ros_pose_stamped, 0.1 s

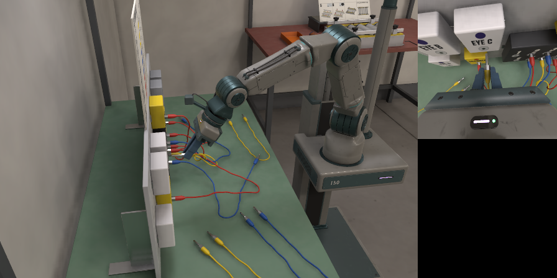R 287 -609 226, 1 -57 -82, -100 -1 -1, 14. Base. Camera 1192 -649 821, -85 10 -52, 13 99 -2
pose: {position: {x: 0.2868, y: -0.6091, z: 0.2263}, orientation: {x: 0.675, y: -0.673, z: 0.217, w: 0.209}}
gripper: {position: 0.0136}
base: {forward: 0.0000, left: 0.0000, turn_left: 0.000}

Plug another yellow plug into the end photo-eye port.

pose: {position: {x: 0.2898, y: -0.6107, z: 0.2284}, orientation: {x: 0.678, y: -0.670, z: 0.218, w: 0.208}}
gripper: {position: 0.0000}
